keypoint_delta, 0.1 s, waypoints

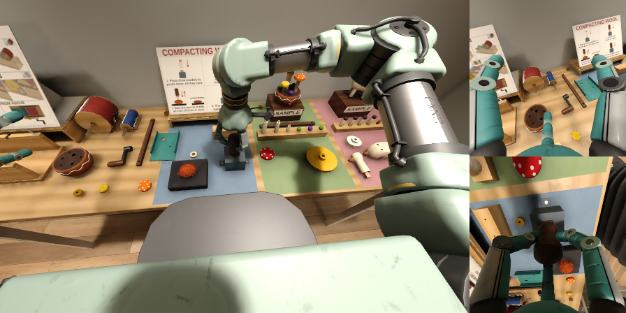R 2 388 328, 0 100 0, -53 0 -85, 29, tips 0 -21 145, 19 11 146, -20 12 146. L -508 235 244, 16 20 97, 93 -35 -8, 142, tips 0 82 147, 71 -41 147, -71 -41 147. Base. Head -5 55. Camera 506, 0 82 57, 100 0 0

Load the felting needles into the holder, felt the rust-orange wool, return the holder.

R501500501507500464491500535t500524487i469482479m531482480 L500500500500500500500500500 B500500500
